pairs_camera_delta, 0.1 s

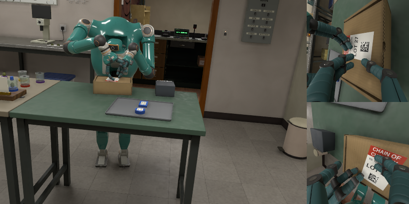R -215 -174 1714, 44 81 39, -85 51 -10, 78, tips 0 -48 145, 12 47 147, -12 48 146. L -217 -175 1768, -35 84 -42, -10 41 91, 16, tips 0 17 145, 12 -17 147, -12 -17 147. Base. Camera 1334, 7 -95 -32

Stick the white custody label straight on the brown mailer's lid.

R: position x=+1 y=+10 z=+4 rotation rx=+0.5 ry=+0.4 rz=-1.0 grip=+7 thumb thumb_x=+0 thumb_y=+0 thumb_z=-1 index index_x=+0 index_y=+4 index_z=+0 middle middle_x=+0 middle_y=+9 middle_z=+1 | L: position x=-5 y=+4 z=+0 rotation rx=+0.4 ry=+0.1 rz=+0.1 grip=+10 thumb thumb_x=+0 thumb_y=+9 thumb_z=+3 index index_x=+0 index_y=+0 index_z=+0 middle middle_x=+0 middle_y=-1 middle_z=+1 | base forward=+0 left=+0 turn_left=+0.0
